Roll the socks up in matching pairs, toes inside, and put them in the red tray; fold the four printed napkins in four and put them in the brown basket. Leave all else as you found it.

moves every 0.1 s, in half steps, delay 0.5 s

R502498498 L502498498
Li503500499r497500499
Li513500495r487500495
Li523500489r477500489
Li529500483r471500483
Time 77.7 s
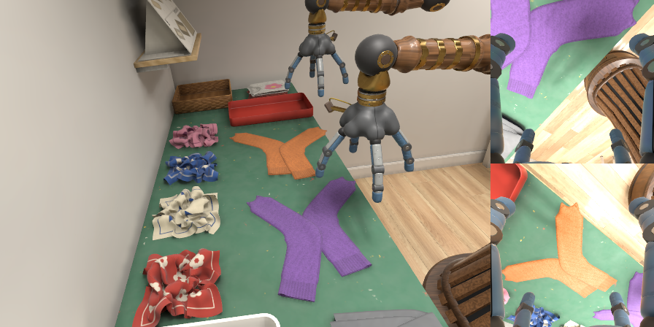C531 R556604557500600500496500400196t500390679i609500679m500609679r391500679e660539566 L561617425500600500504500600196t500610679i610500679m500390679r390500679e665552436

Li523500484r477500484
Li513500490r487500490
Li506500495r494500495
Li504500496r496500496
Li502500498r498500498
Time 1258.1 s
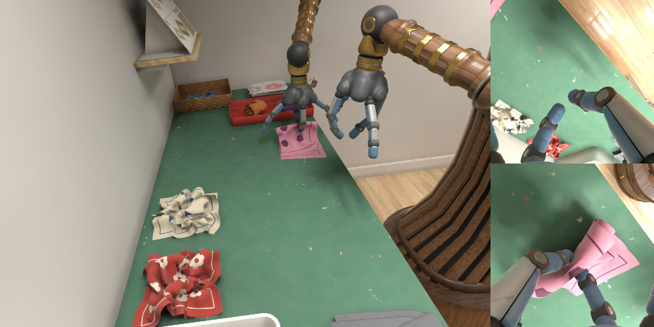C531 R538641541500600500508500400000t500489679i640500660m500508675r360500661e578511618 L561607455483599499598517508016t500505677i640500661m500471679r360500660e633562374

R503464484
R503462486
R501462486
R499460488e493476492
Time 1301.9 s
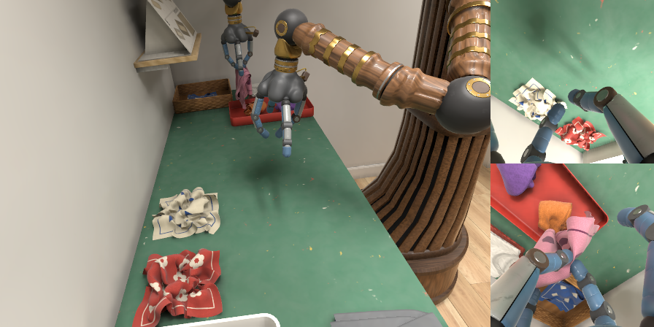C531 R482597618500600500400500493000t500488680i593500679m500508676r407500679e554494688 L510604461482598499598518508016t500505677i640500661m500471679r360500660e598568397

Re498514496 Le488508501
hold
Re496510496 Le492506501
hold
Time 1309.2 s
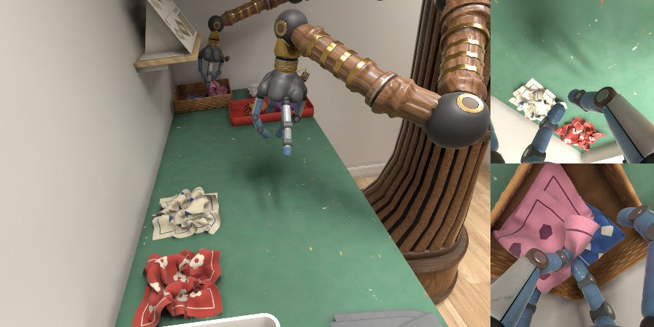C531 R435629686471596498405471492000t500488680i593500679m500508676r407500679e558535695 L510605461482598499598518508016t500505677i640500661m500471679r360500660e594574396

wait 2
R492504497
R480510495500500502500
R474514496500500504500
R476514498500502504500
R478512497500500504500
R478512497500500504500
R476514498
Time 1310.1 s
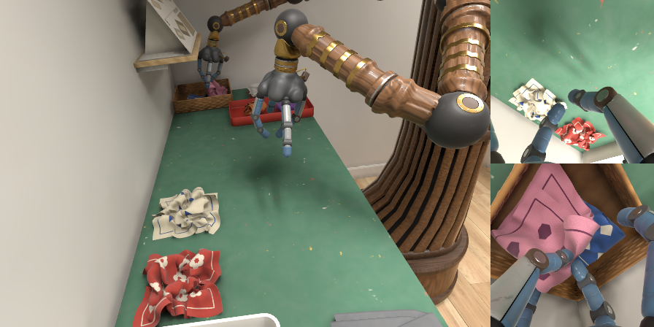C531 R433630686470596497405470492000t500488680i593500679m500508676r407500679e556537693 L510605461482598499598518508016t500505677i640500661m500471679r360500660e594574396

R476514496500500504500
R476514496
R476512496500500504500
R478512497e478514465
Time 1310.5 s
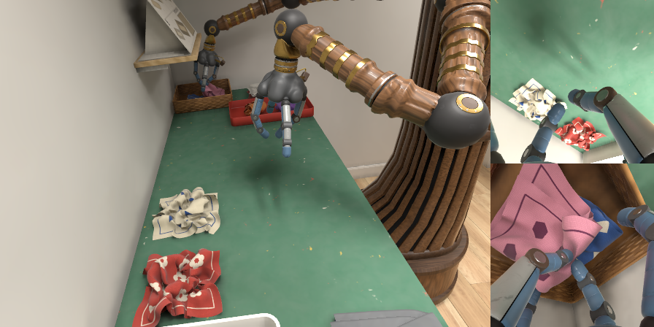C531 R427634686468595497405468493000t500488680i593500679m500508676r407500679e552541688 L510605461482598499598518508016t500505677i640500661m500471679r360500660e594574396

R482512497500500506500e478512471
R484512497
R484512497500502504500
R484514497500502504500
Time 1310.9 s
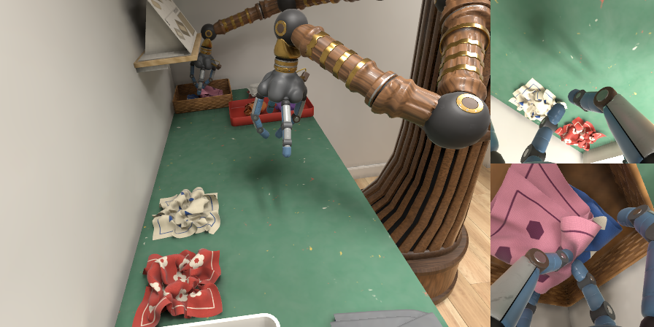C531 R421637685467594497406466493000t500488680i593500679m500508676r407500679e546545682 L510605461482598499598518508016t500505677i640500661m500471679r360500660e594574396

R484512497502500506500
R486514497
R486512497500500504500
R488510497
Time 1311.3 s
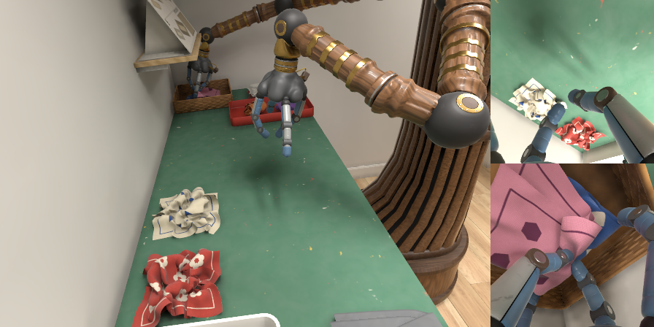C531 R416641685464593497407464493000t500488680i593500679m500508676r407500679e543548677 L510605461482598499598518508016t500505677i640500661m500471679r360500660e594574396

R492512499500500504500
R496512498
R498510500500500504500
R498504498
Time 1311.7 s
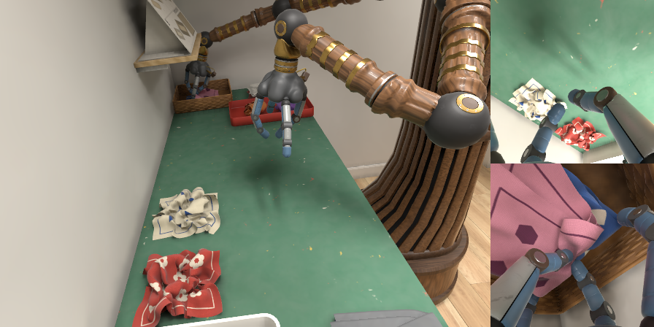C531 R412644684462592497408462493000t500488680i593500679m500508676r407500679e540552672 L510605461482598499598518508016t500505677i640500661m500471679r360500660e594574396

R502500498
hold
hold
hold
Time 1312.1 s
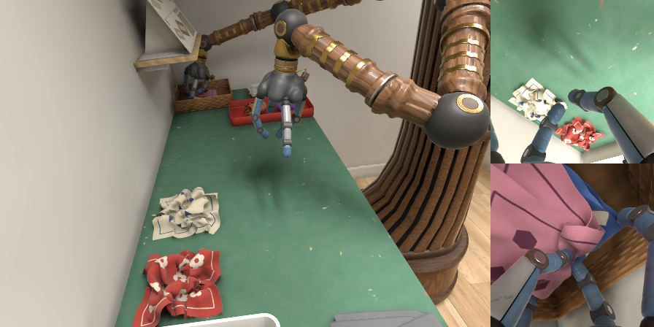C531 R410647684460592496409460493000t500488680i593500679m500508676r407500679e538554668 L510605461482598499598518508016t500505677i640500661m500471679r360500660e594574396

hold
R506496500
hold
hold
hold
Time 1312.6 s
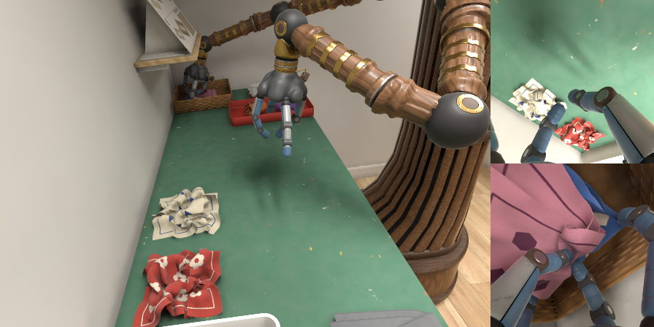C531 R410648684459591497409459493000t500488680i593500679m500508676r407500679e538555667 L510605461482598499598518508016t500505677i640500661m500471679r360500660e594574396

R504496498t500500499m500507501
hold
Rm500507501
Rm500507501
Rm500507500
Rm500507500
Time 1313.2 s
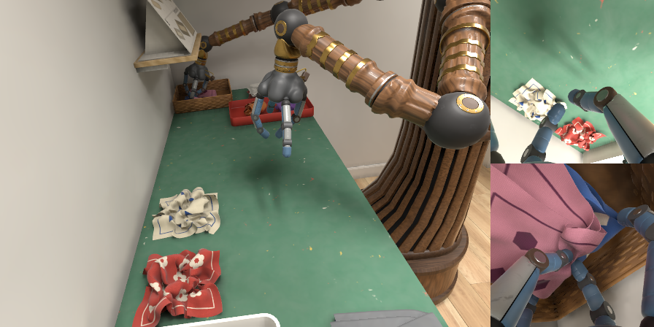C531 R410647684459591497409459493000t500488680i593500679m500508676r407500679e538555668 L510605461482598499598518508016t500505677i640500661m500471679r360500660e594574396

Rm500507500
Rm500509501
Rm500510502
Rm500511502
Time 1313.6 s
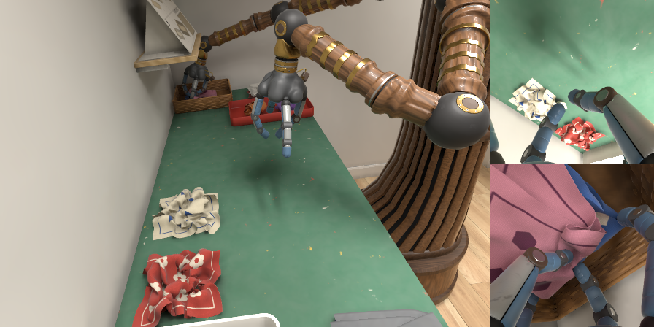C531 R410647684459591497409459493008t500488679i593500679m500516677r407500679e538555668 L510605461482598499598518508016t500505677i640500661m500471679r360500660e594574396

hold
hold
R500496498
R496496496
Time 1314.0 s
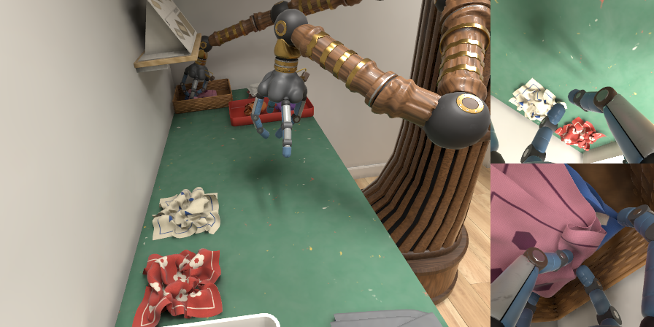C531 R410647684459591497409459493018t500488679i593500679m500525677r407500679e538555668 L510605461482598499598518508016t500505677i640500661m500471679r360500660e594574396

R494496496
R496496496
R502488498
R510478499
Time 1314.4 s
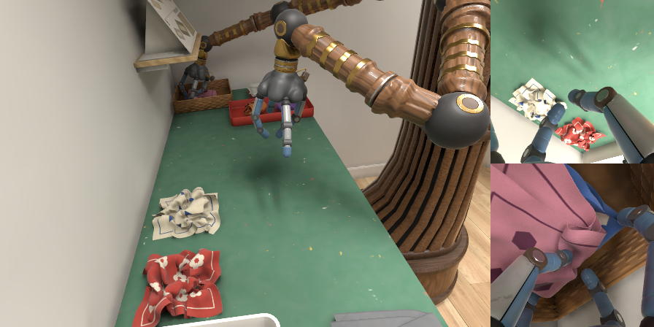C531 R410647684459591497409459493027t500488679i593500679m500534679r407500679e537555667 L510605461482598499598518508016t500505677i640500661m500471679r360500660e594574396

R512472499
R512472499
R510472499
R512472499
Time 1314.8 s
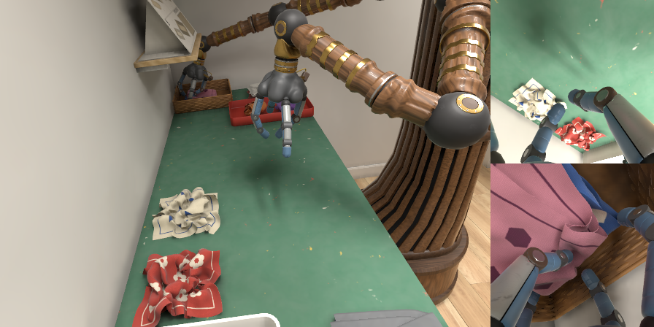C531 R407647684459591496409459493027t500488679i593500679m500535679r407500679e535555662 L510605461483598499598518508016t500505677i640500661m500471679r360500660e594574396

R518466499500500498500
R524456500500500496500e510468523
R528450502500500496500
R530450502500500494500
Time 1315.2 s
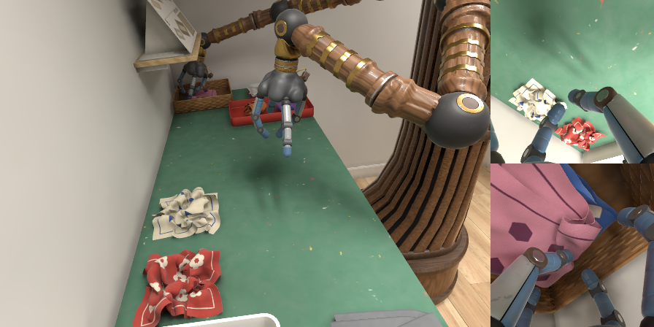C531 R409642684459591497409459493027t500488679i593500679m500535679r407500679e538551670 L510605461482598499598518508016t500505677i640500661m500471679r360500660e594574396

R530452500500500494500
R526452500500500496500
R526452500500500494500
R524454502e507470510
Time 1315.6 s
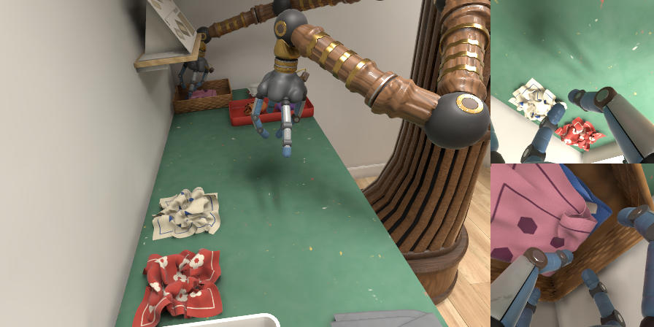C531 R412634684461592497408461493027t500488679i593500679m500535679r407500679e543544678 L510605461483598499598518508016t500505677i640500661m500471679r360500660e594574396

R516472499
hold
R504498498500498498500
hold
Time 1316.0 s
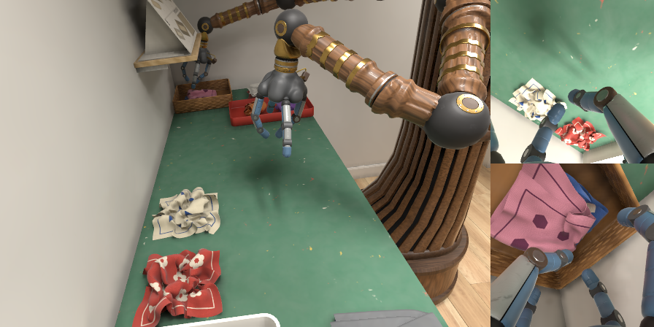C531 R418624685464593498407464493027t500488679i593500679m500535679r407500679e547537684 L510605461482598499598518508016t500505677i640500661m500471679r360500660e594574396

hold
Ri490500500r511500500
Ri482500502r518500502
Ri482500501r518500501
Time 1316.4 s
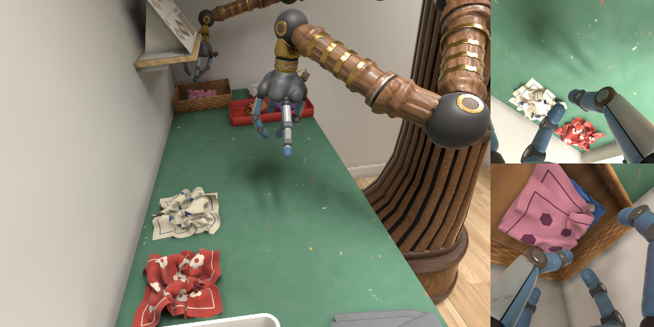C531 R421620685465594498407465493027t500488679i593500679m500535679r407500679e549534686 L510605461482598499598518508016t500505677i640500661m500471679r360500660e594574396

Ri482500500r518500500
R502498498i483500499r517500499
Ri485500499r515500500
Ri487500500r513500500
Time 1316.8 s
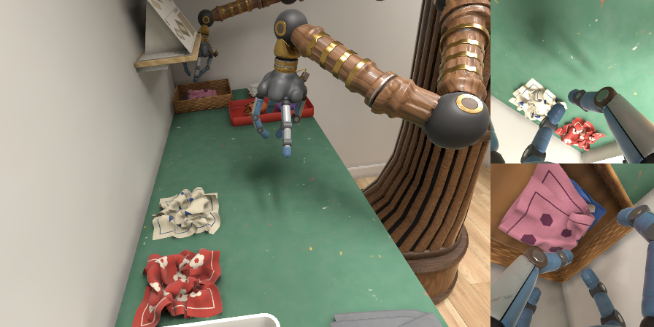C531 R421620685466594498406466492027t500488679i587500679m500535679r413500679e548534686 L510605461482598499598518508016t500505677i640500661m500471679r360500660e594574396

Ri488500500r512500500
Ri488500500r512500499
Ri489500499r510500499
hold
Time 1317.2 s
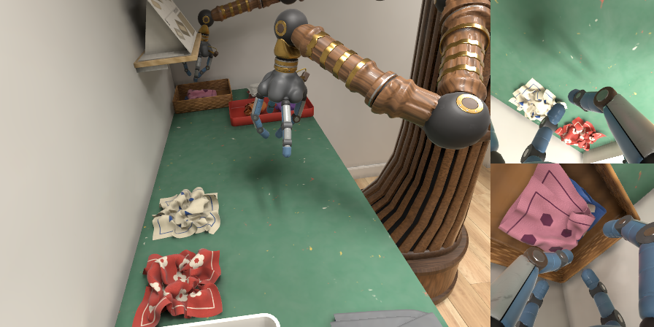C531 R421620685466594498406466492027t500488679i565500680m500535679r435500680e548534686 L510605461482598499598518508016t500505677i640500661m500471679r360500660e594574396

hold
R507522489498500502500r502500500
R512548477498500506500
R514558473500500506500
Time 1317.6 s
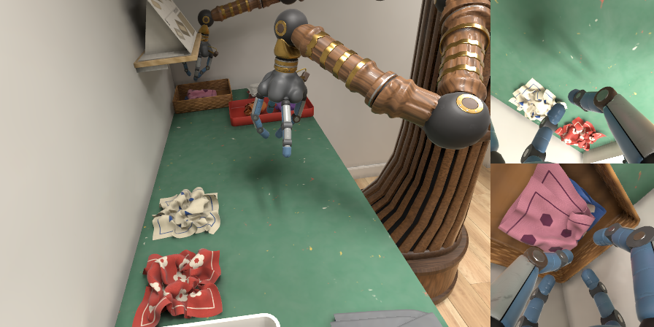C531 R421620685466594498406466492027t500488679i550500679m500535679r450500679e548534686 L510605461482598499598518508016t500505677i640500661m500471679r360500660e594574396

R514556475500500506500e504526502
R514556475499500508500
R514554475
R509544485500500504500
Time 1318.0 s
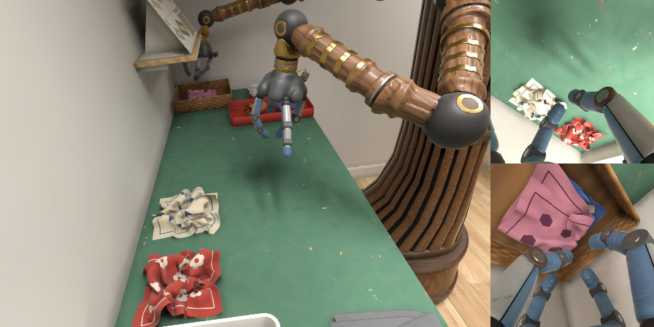C531 R422623683465594497407465493027t500488679i545500679m500535679r455500679e550537687 L510605461482598499598518508016t500505677i640500661m500471679r360500660e594574396

R504534494
R500530498
R500528498e485520481
R502528498
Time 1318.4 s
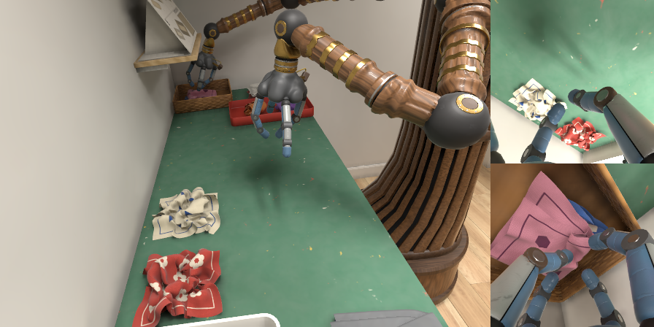C531 R424637678460592497409460493027t500488679i545500679m500535679r455500679e552543689 L510605461482598499598518508016t500505677i640500661m500471679r360500660e594574396

R500526500
R492516499
R484502497
R482496493
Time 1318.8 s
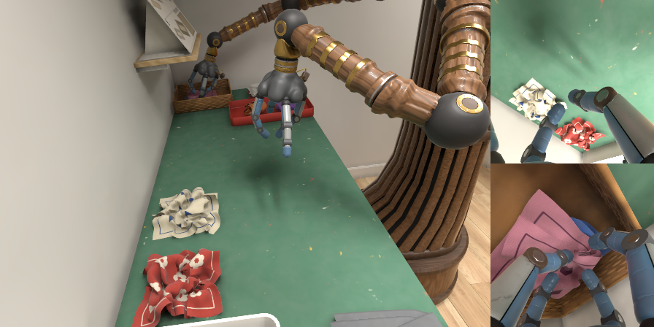C531 R424645677459591497409459493027t500488679i545500679m500535679r455500679e552547687 L510605461482598499598518508016t500505677i640500661m500471679r360500660e594574396

R482496495
R482496495
R482496495
R482496495
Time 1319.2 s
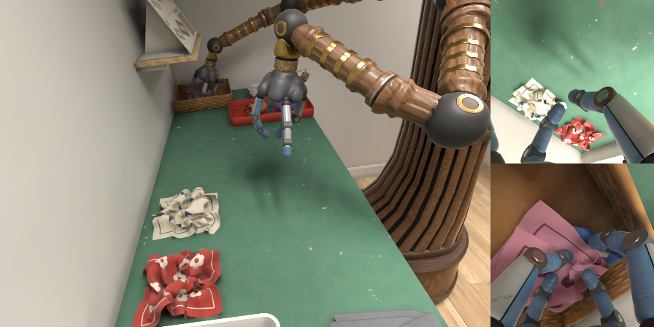C531 R422650677459591497409459493027t500488679i545500679m500535679r455500679e549551684 L510605461482598499598518508016t500505677i640500661m500471679r360500660e594574396

R482498495
R482498495
R482496495
R484496497
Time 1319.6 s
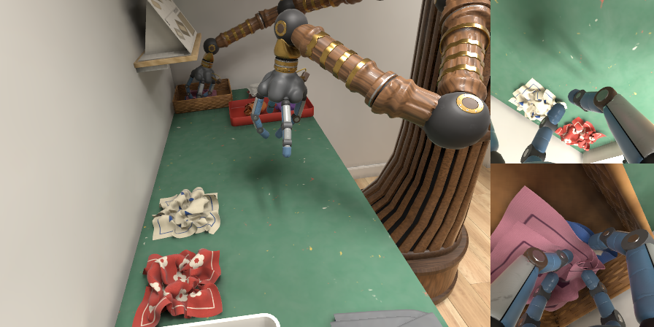C531 R418650676460591497409459493027t500488679i545500679m500535679r455500679e546552679 L510605461482598499598518508016t500505677i640500661m500471679r360500660e594574396

R486496497
R486494495
R486494495
R488496497
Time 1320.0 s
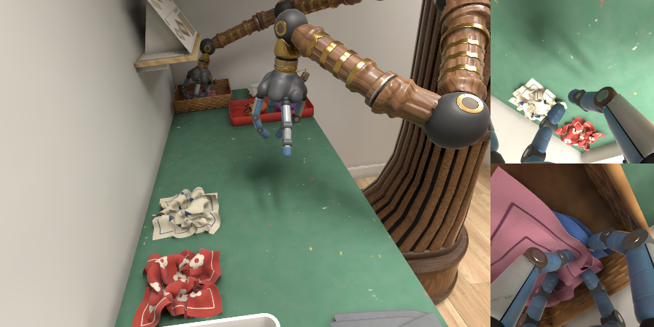C531 R413650675460591497409460493027t500488679i545500679m500535679r455500679e541554673 L510605461482598499598518508016t500505677i640500661m500471679r360500660e594574396

R488496497
R488496495
R490494495
R496480498
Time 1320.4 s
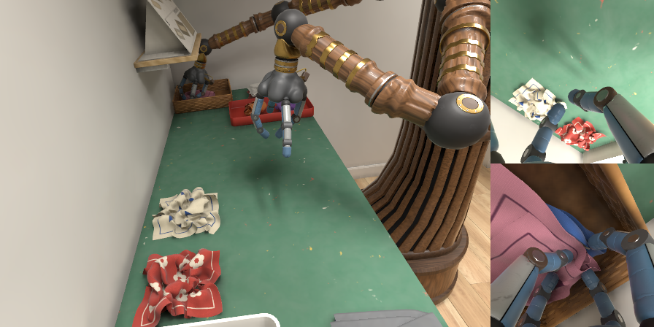C531 R409649674460591497409459493027t500488679i545500679m500535679r455500679e537555667 L510605461482598499598518508016t500505677i640500661m500471679r360500660e594574396

R504466502
R508460505
R510460505e501476514
R508458503
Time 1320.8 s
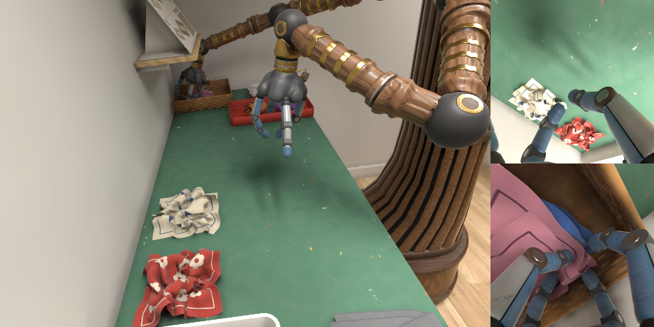C531 R405649673460591497409459493027t500488679i545500679m500535679r455500679e533556659 L510605461482598499598518508016t500505677i640500661m500471679r360500660e594574396

R510460505
R521464509498500498500
R531466512500500496500
R537466516500500496500
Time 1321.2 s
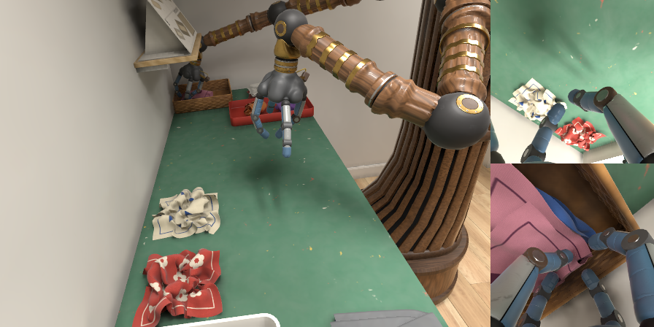C531 R405643674459591497409459493027t500488679i545500679m500535679r455500679e535551665 L510605461482598499598518508016t500505677i640500661m500471679r360500660e594574396

R539468515500500494500
R537468518500500494500
R535468516e512476523
R535470514500500494500e515474519
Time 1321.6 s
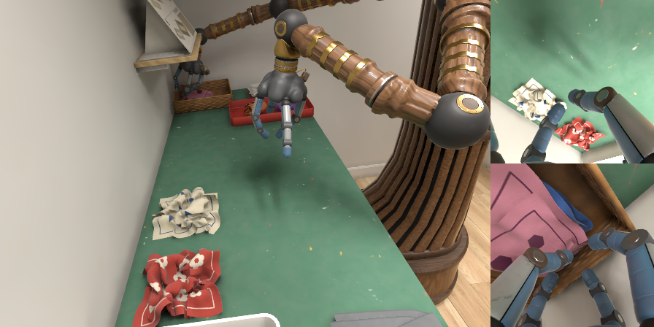C531 R408635676460592497409460493027t500488679i545500679m500535679r455500679e539545673 L510605461483598499598518508016t500505677i640500661m500471679r360500660e594574396

R535468514e511476519
R535470514500498494500e513484517
R535464516500498494500
R537468516500500494500
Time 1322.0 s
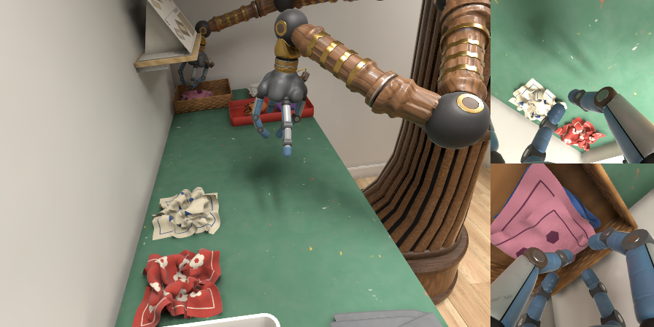C531 R416628680463593498407463493027t500488679i545500679m500535679r455500679e545539682 L510605461482598499598518508016t500505677i640500661m500471679r360500660e594574396

R533470516
R521480509500500496500
hold
hold
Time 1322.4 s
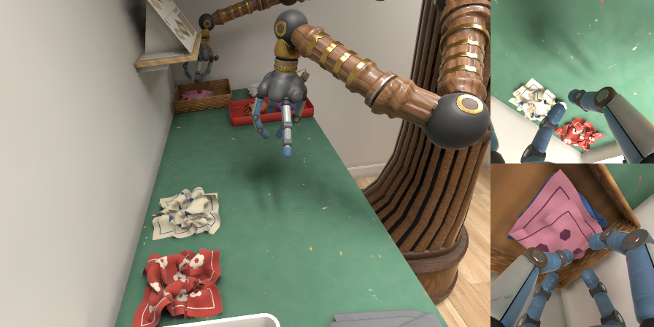C531 R423622683467594498406466492027t500488679i545500679m500535679r455500679e550534688 L510605461482598499598518508016t500505677i640500661m500471679r360500660e594574396

hold
hold
hold
R489526487498500504500
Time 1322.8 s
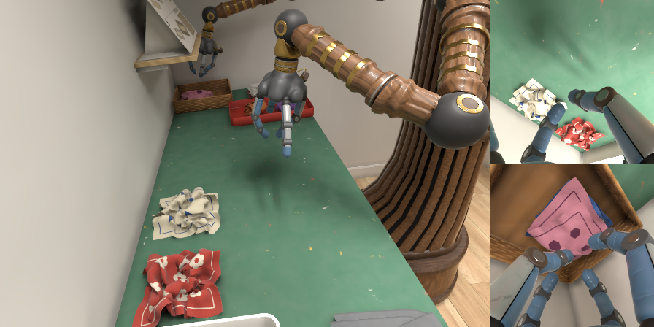C531 R429617686469595498405469493027t500488679i545500679m500535679r455500679e553531691 L510605461482598499598518508016t500505677i640500661m500471679r360500660e594574396

R474554474499500508500e476540474
R468568468501500510500e476546470
R468564470501500510500e476548468
R472566470499500510500e474550466
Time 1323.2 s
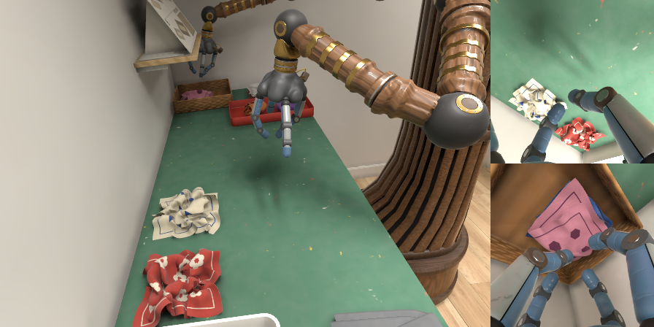C531 R428617686470595498405469493027t500488679i545500679m500535679r455500679e553531691 L510605461482598499598518508016t500505677i640500661m500471679r360500660e594574396

R472560472501500510500
R483548481501500508500
R495538490
R502530500
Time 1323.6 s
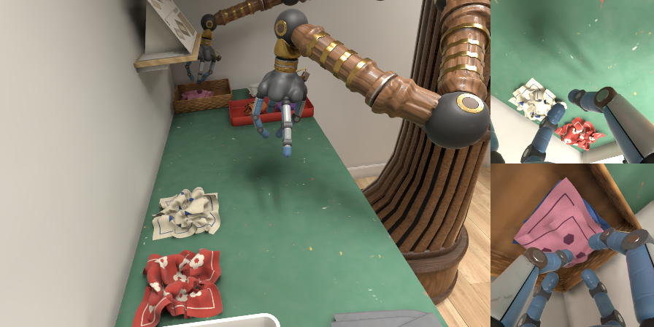C531 R422629681465594497407465493027t500488679i545500679m500535679r455500679e549540686 L510605461483598499598518508016t500505677i640500661m500471679r360500660e593574396

R502528500
R502530498
R502528498
R510514499
